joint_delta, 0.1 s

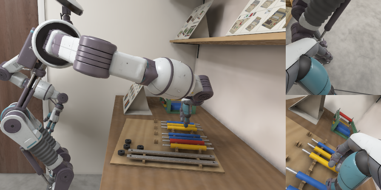R joints 94 85 -82 90 136 -57 -78, 619 -543 924, 8 15 -98, 45 87 17, 28, tips 21 34 153, 33 82 154, 9 82 155. L joints -34 35 8 128 50 -87 -62, -4 355 619, -53 33 -78, -1 92 39, 119, tips 21 14 152, 30 -130 154, 6 -130 154. Torso joints 455. Base. Camera -14 -1360 1280, 42 88 -23, 91 -42 6

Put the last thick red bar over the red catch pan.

R483527507474508470464499t500500500i500499500m500500500 Li500500500m500500500 B500500500
